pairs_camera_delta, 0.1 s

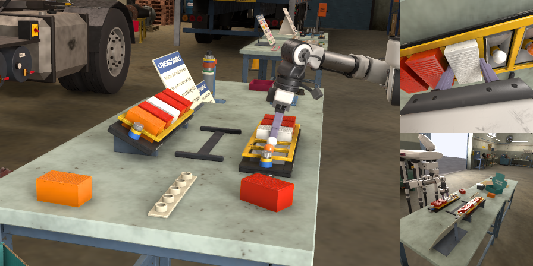R 209 -6 1518, -22 94 27, -22 23 -95, 57. Base. Camera 427, 4 -97 -25

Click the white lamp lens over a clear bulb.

position x=+0 y=-2 z=+0 rotation rx=+0.1 ry=+0.1 rz=-0.5 grip=+12 | base forward=+0 left=+0 turn_left=+0.0
